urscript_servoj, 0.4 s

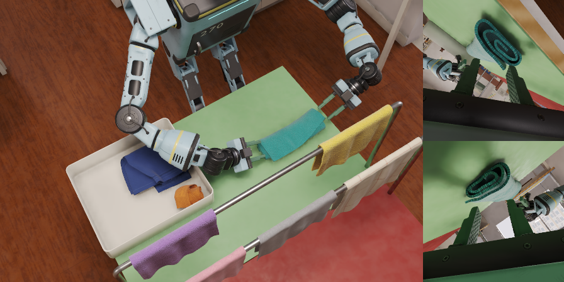R joints 75 43 -74 85 -53 49 -53, 508 -105 846, -1 87 -48, -88 22 42, 42. L joints 55 42 -40 81 -69 71 -53, 504 194 840, -1 -87 -49, 88 23 -42, 43. Torso joints 443. Base. Camera 1149 -612 2372, -44 22 -87, 51 86 -4
servoj([1.3125, 0.7549, -1.2925, 1.4752, -0.9250, 0.8592, -0.9274]) # right
rq_move(157) # right
servoj([0.9613, 0.7409, -0.6896, 1.4110, -1.2006, 1.2408, -0.9242]) # left
rq_move(156) # left
set_torso([0.443])
set_base([0.000, 0.000, 0.0000])

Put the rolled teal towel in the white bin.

servoj([1.3617, 0.7584, -1.3237, 1.5075, -0.9903, 0.8653, -0.9029]) # right
rq_move(136) # right
servoj([0.9777, 0.7492, -0.6976, 1.4394, -1.2301, 1.2454, -0.9499]) # left
rq_move(136) # left
set_base([0.000, 0.000, -0.0001])
